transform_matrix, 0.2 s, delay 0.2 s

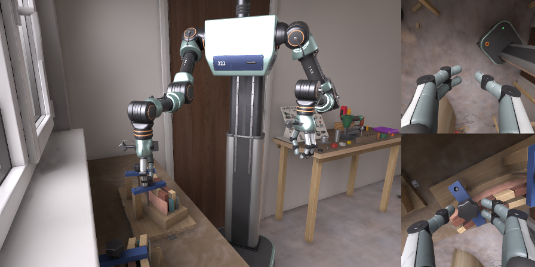R 601 -187 958, -1 0 -100, -90 -44 1, 48, tips 0 -33 145, 12 32 147, -12 32 146. L 305 299 1017, 0 -1 -100, -75 -66 1, 23, tips 0 21 145, 12 -19 146, -12 -19 146. Base. Camera 1266 290 1320, -90 -37 -25, -38 93 -1
right matrix: 0.443 -0.897 -0.007 0.601 -0.897 -0.443 -0.004 -0.187 0.000 0.008 -1.000 0.958; gripper: 0.048; thumb: 0.000 -0.033 0.145; index: 0.012 0.032 0.147; middle: -0.012 0.032 0.146
left matrix: 0.662 -0.750 -0.004 0.305 -0.750 -0.662 -0.005 0.299 0.002 0.006 -1.000 1.017; gripper: 0.023; thumb: 0.000 0.021 0.145; index: 0.012 -0.019 0.146; middle: -0.012 -0.019 0.146
base: 0.000 0.000 0.000

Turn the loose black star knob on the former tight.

right matrix: 0.980 -0.198 -0.001 0.601 -0.198 -0.980 -0.005 -0.188 0.000 0.005 -1.000 0.958
left matrix: 0.662 -0.750 -0.004 0.305 -0.750 -0.662 -0.005 0.299 0.002 0.007 -1.000 1.017; gripper: 0.024; thumb: 0.000 0.022 0.145
